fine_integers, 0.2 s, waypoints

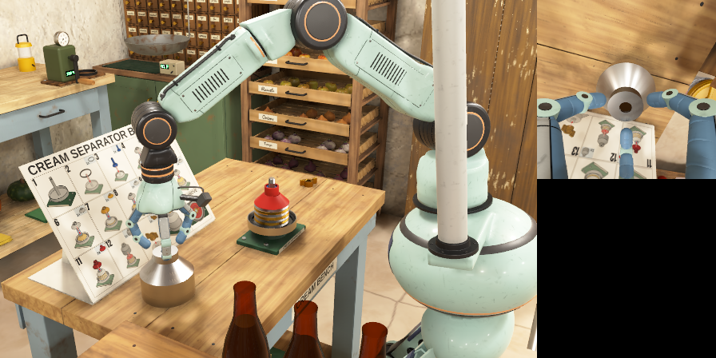R 404 429 926, 1 0 -100, 26 97 0, 59, tips 0 -37 139, 33 18 139, -32 18 139. Base. Camera -255 1167 1480, 46 -80 -39, -87 -50 0
40446,42929,92558,4119,31090,-25,5852,0,-3740,13868,3254,1842,13863,-3209,1840,13871,0,0,0

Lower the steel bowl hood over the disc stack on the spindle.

40428,42953,90812,4114,31091,-27,4992,0,-3290,13418,2754,1642,13263,-2809,1640,13271,-23,-15,1
